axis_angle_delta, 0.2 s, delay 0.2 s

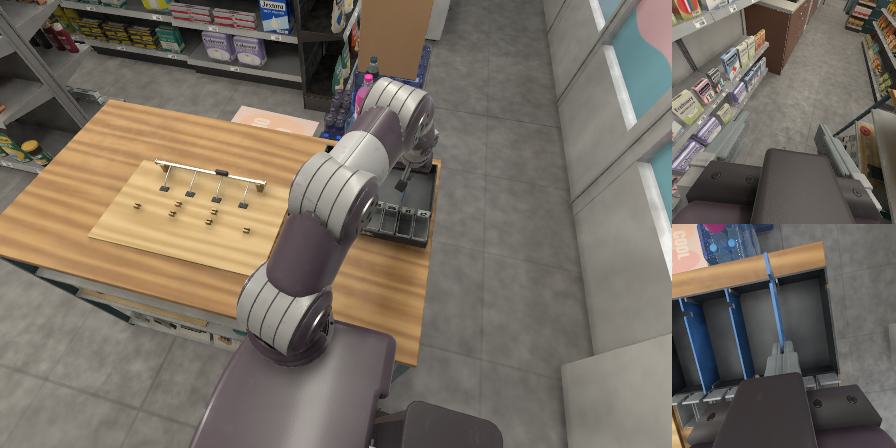R -82 -720 981, 0 -34 -94, -100 -1 0, 3. L 336 410 1183, 85 18 -50, 21 -98 0, 94. Base. Head -75 58. Camera -43 -68 1711, 14 -51 -85, -97 -26 0

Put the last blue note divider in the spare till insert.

right position: 0.0 0.3 -1.1; rotation: -0.62 -0.26 -0.74 0.7; gripper: 0.0
left position: 0.0 0.0 0.0; rotation: -0.56 0.83 -0.06 0.1
base: 0.0 0.0 0.0
